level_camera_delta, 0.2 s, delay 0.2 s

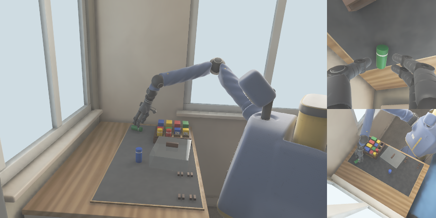R -147 595 1547, -32 93 16, -45 0 -89, 52, tips 0 -38 177, 15 37 178, -15 37 178. Base. Camera 672, 1 30 95, 100 -4 0

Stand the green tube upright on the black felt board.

R493519503500500500501t500499500i500500500m500501500 B500500500
